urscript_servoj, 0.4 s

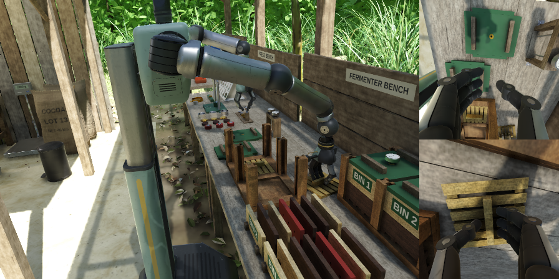R joints 75 1 -125 39 -53 19 26, 630 -100 34, -2 5 -100, -37 93 5, 27, tips 0 -23 145, 23 21 146, 0 21 146, -23 21 146. L joints 112 77 -128 116 -73 -4 -48, 405 433 218, 0 1 -100, 99 10 0, 24, tips 0 22 145, 23 -20 147, 0 -20 147, -23 -20 147. Torso joints 841. Base. Camera 152 -1165 690, 2 93 -38, 99 -6 -8
servoj([1.3151, 0.0237, -2.1898, 0.6804, -0.9273, 0.3284, 0.4542]) # right
rq_move(201) # right
set_thumb([0.000, -0.023, 0.145]) # right
set_index([0.023, 0.021, 0.146]) # right
set_middle([0.000, 0.021, 0.146]) # right
set_ring([-0.023, 0.021, 0.146]) # right
servoj([1.9516, 1.3502, -2.2343, 2.0180, -1.2736, -0.0614, -0.8341]) # left
rq_move(207) # left
set_thumb([0.000, 0.022, 0.145]) # left
set_index([0.023, -0.020, 0.147]) # left
set_middle([0.000, -0.020, 0.147]) # left
set_ring([-0.023, -0.020, 0.147]) # left
set_torso([0.841])
set_base([0.000, 0.000, 0.0000])

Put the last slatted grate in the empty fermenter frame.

servoj([1.3137, 0.0243, -2.1897, 0.6810, -0.9259, 0.3260, 0.4549]) # right
rq_move(230) # right
set_thumb([0.000, -0.016, 0.145]) # right
set_index([0.023, 0.014, 0.146]) # right
set_middle([0.000, 0.014, 0.146]) # right
set_ring([-0.023, 0.014, 0.146]) # right
set_index([0.023, -0.021, 0.147]) # left
set_middle([0.000, -0.021, 0.147]) # left
set_ring([-0.023, -0.021, 0.147]) # left
